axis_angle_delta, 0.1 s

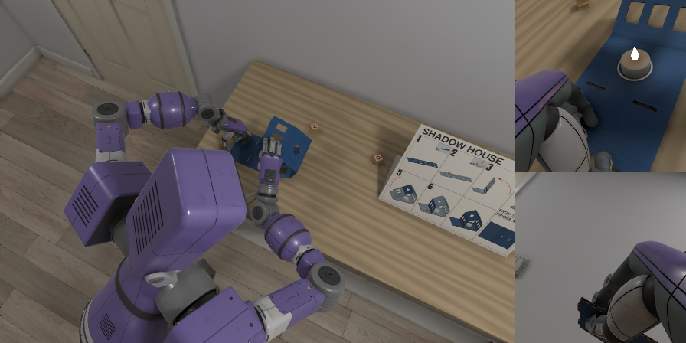R 504 170 176, 66 73 -21, 25 5 97, 0, tips 16 37 124, 21 51 126, 4 51 124, -12 48 121. L 466 303 5, -28 -23 -93, -94 25 22, 19, tips 17 -23 106, 17 -71 108, 6 -44 74, -10 -40 66. Base. Camera 150 -257 1160, 24 34 -91, 77 -64 -3

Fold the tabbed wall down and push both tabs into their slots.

right position: -0.4 1.5 -1.5; rotation: -0.93 -0.37 0.03 9.0; thumb: 0.1 1.6 -0.6; index: -0.1 -1.1 -0.4; middle: 0.0 -0.2 -0.1; ring: 0.0 -0.1 -0.1
left position: -0.5 0.1 -1.3; rotation: 0.15 0.99 -0.04 2.3; gripper: 2.6; thumb: 0.0 0.0 0.0; index: -0.3 -1.2 0.6; middle: 0.0 0.0 0.0; ring: 0.0 0.0 0.0
base: 0.0 0.0 0.0
